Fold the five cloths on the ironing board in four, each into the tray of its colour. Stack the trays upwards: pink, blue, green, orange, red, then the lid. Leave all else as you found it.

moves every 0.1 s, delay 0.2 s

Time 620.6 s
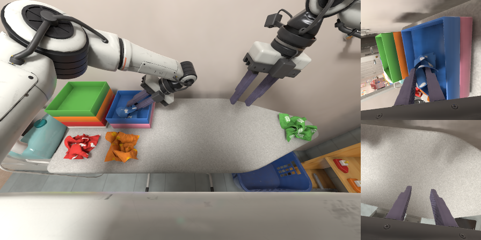C555 R554583322483599500599517500045e623530275 L453600334417555495555584503022e453528302 E500555

L515489500500500495500
L514488501500500495500
L509488501501500492500e496481497
L504488501501501488500e486471495
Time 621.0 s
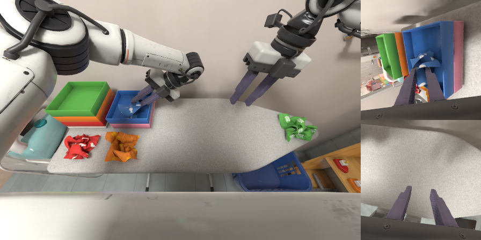C555 R554583322483599500599517500045e623530275 L459595334420560495560580503022e454525302 E500555

L500487502500502485500
L499487503500502484500
L498488504500502483500
L497491503500502483500
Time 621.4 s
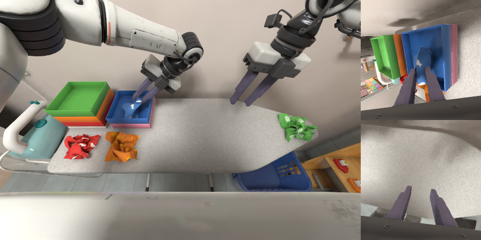C555 R554583322483599500599517500045e623530275 L460590335435576498576565502022e444514300 E500555

L496494503500501484500
L495497503500501484500
L494499503500501485500
L493500503500500485500
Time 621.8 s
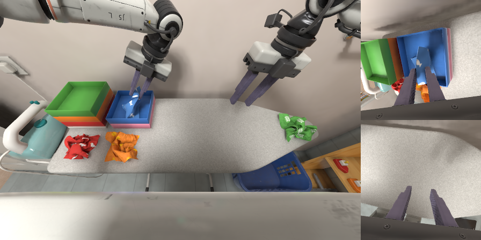C555 R554583322483599500599517500045e623530275 L459587336453588499588547501022e428510296 E500555

L492500503500499486500
L491500503500500487500
L491501503500500487500
L491501503500500489500
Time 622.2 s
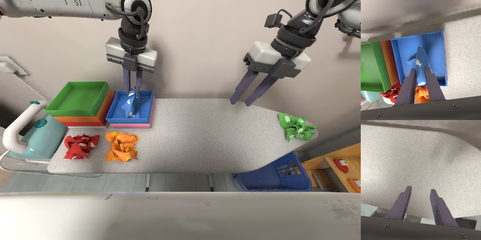C555 R554583322483599500599517500045e623530275 L456587338473596500596527501022e413511292 E500555

L494500502500500494500
L499500501500500498500
L501500500
hold
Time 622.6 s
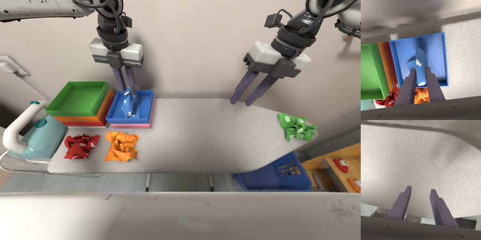C555 R554583322483599500599517500045e623530275 L453587339486599500599514501022e406513289 E500555

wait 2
L500500500500500500490
L500500500500500500490
L500500500500500500490
L500500500500500500490
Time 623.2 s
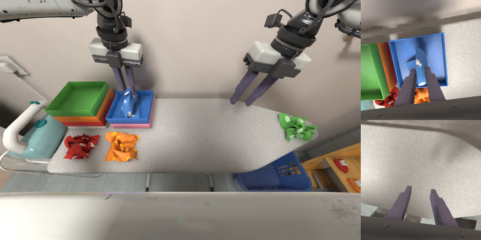C555 R554583322483599500599517500045e623530275 L453587339486599500599514501021e406513289 E500555

L500500500500500500492
L500500500500500500492
L500500500500500500492
L500500500500500500492
